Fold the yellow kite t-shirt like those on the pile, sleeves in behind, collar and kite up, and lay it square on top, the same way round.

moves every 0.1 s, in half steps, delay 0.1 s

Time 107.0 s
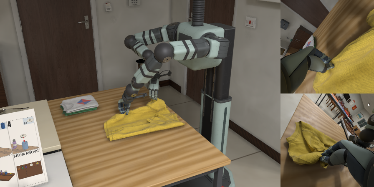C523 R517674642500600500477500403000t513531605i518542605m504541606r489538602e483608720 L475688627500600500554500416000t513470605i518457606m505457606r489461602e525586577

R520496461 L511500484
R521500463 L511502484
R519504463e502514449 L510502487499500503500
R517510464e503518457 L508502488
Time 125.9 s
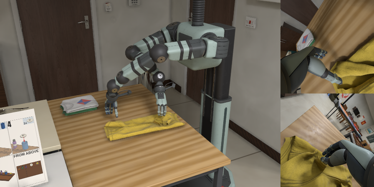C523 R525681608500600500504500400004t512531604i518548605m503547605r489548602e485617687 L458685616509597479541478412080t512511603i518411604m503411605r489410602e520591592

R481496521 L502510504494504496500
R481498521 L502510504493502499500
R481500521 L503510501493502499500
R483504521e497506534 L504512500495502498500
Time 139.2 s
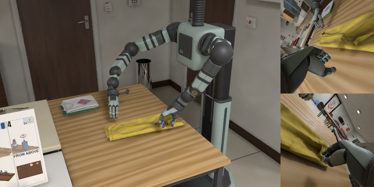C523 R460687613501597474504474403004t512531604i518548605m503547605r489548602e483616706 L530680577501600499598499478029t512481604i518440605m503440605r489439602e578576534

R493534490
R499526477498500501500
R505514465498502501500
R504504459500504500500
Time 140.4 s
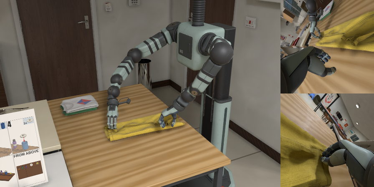C523 R460692591499597476494476403004t512531604i518548605m503547605r489548602e488620684 L530680577501600499598499478029t512481604i518440605m503440605r489439602e578576534

R504490463504508498500
R504492470502508499500
R504494479
R503494488501504502500
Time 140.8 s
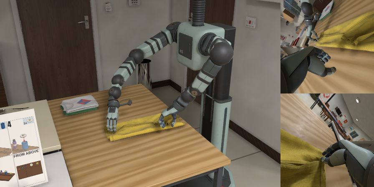C523 R460691583498598479488478403004t512531604i518548605m503547605r489548602e491619675 L530680577501600500598499478029t512481604i518440605m503440605r489439602e578576534

R500496496
hold
hold
hold
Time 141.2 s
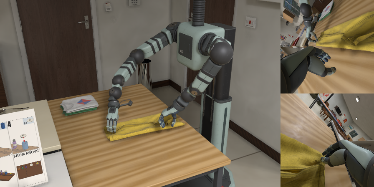C523 R460690582497598479487479403004t512531604i518548605m503547605r489548602e492619672 L530680577501600500598499478029t512481604i518440605m503440605r489439602e578576534

hold
hold
hold
R502496506
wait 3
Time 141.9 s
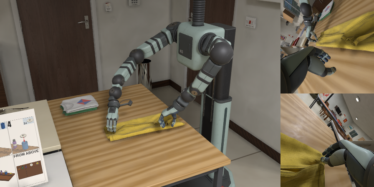C523 R460690582497598479487479403004t512531604i518548605m503547605r489548602e492619673 L530680577501600500598499478029t512481604i518440605m503440605r489439602e578576534

R508484509502502499500t500498500i500502500m500503500r500503500e492500512 L501498506
R515468520504504498500t500494500i500506500m500506500r500506500e480494535 L500498511501500502500
R524458540506506498500t500491500i500509500m500509500r500508500e471490558 L499500522
R534458557508508499500t500489500i500511500m500511500r500511500 L498500529
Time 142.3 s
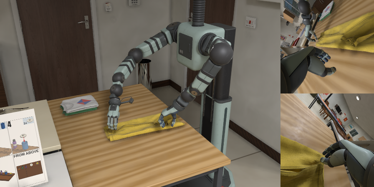C523 R462686585497598481485481403010t512528604i518551605m503551605r489552602e490618677 L530680578500600500598500478029t512481604i518440605m503440605r489439602e578576534

R541470569508512499500 L498500531500498500500
R545482574507514497500 L498498529
R549488577507514497500 L498498529501498502500
R548490575506512498500e495504574 L498498529501496502500
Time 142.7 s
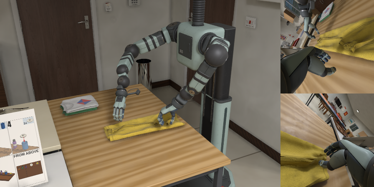C523 R470681599497599487476486404029t512519604i518560605m503560605r489561602e484616694 L529680584500600500598500479029t512481604i518440605m503440605r489439602e573578535

R549492577506514498500e500508570 L498500529498496501500
R548494575506514498500e504506564 L498498529498496501500
R552496574506514498500 L496498532
R555498572504514498500 L497498534500498500500
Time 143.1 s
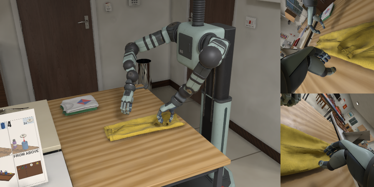C523 R479679614497600491467490406029t512518604i518560605m503560605r489561602e484617709 L528680590500600500598500482029t512481604i518440605m503440605r489439602e568580537

R558500569506516498500 L496500537500496500500
R563500564505516496500e511508536 L497500538
R566500561505518496500e511512530 L498502545500498500500
R567504558506518498500e509512520 L497502547500498500500
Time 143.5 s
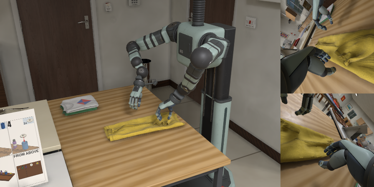C523 R492679628498600494456494410029t512518604i518560605m503560605r489561602e485618719 L527680597500600500599500484029t512481604i518440605m503440605r489439602e559582540

R570506557507518497500e508512508 L496502550
R571508552505516496500 L497502549501496502500
R565508544505516496500 L498502546
R557508536506514498500 L500502541500498500500
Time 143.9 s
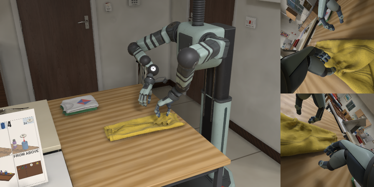C523 R504680638499600497446497416029t512518604i518560605m503560605r489561602e488621722 L526681606500600500599500486029t512481604i518440605m503440605r489439602e547584547

R543506525504510498500 L498502529
R527504517502508499500e493504455 L497502519500498500500
R515502509e494498470 L500500511e476490530
Re495496485
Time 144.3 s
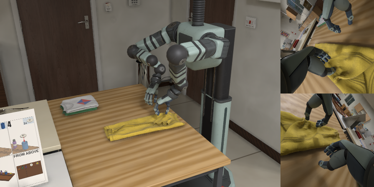C523 R513681644500600499439500420029t512518604i518560605m503560605r489561602e487623714 L526681613500600500599500487029t512481604i518440605m503440605r489439602e537583558

R503500501
hold
hold
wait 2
R504498498 L502500499
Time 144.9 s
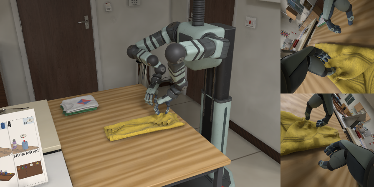C523 R513681644500600500439500421029t512518604i518560605m503560605r489561602e486622713 L526681613500600500599500487029t512481604i518440605m503440605r489439602e535582560

hold
R504498498
L502500499
hold
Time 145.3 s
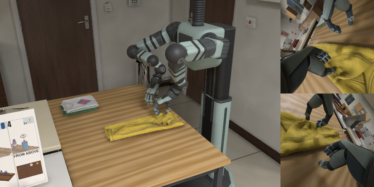C523 R514681644500600500439500421029t512518604i518560605m503560605r489561602e486622712 L526681613500600500599500487029t512481604i518440605m503440605r489439602e536583560

hold
B497503500
B487511501
B474521501
